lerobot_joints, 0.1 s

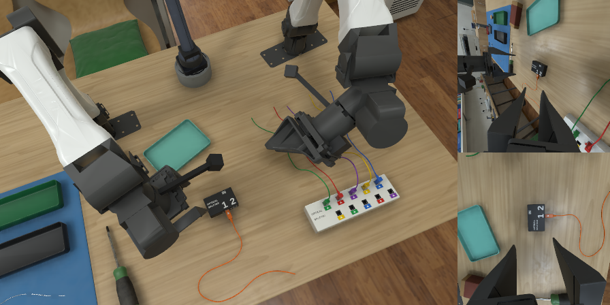R joints 10 13 98 67 75 94, 377 -156 101, -3 25 -97, 99 11 0, 68. L joints 21 19 91 46 43 26, 374 29 149, -1 -78 -63, 9 62 -78, 28. Camera 599 -151 687, -42 15 -89, 46 88 -7
{"right_j1.pos": 10.3, "right_j2.pos": 13.1, "right_j3.pos": 98.4, "right_j4.pos": 67.4, "right_j5.pos": 75.3, "right_j6.pos": 94.2, "right_grip.pos": 91, "left_j1.pos": 21.4, "left_j2.pos": 19.0, "left_j3.pos": 91.2, "left_j4.pos": 46.2, "left_j5.pos": 43.3, "left_j6.pos": 26.5, "left_grip.pos": 38}

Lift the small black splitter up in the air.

{"right_j1.pos": 11.4, "right_j2.pos": 13.5, "right_j3.pos": 101.3, "right_j4.pos": 62.9, "right_j5.pos": 74.8, "right_j6.pos": 102.6, "right_grip.pos": 91, "left_j1.pos": 23.7, "left_j2.pos": 19.0, "left_j3.pos": 93.2, "left_j4.pos": 38.7, "left_j5.pos": 40.2, "left_j6.pos": 30.9, "left_grip.pos": 38}
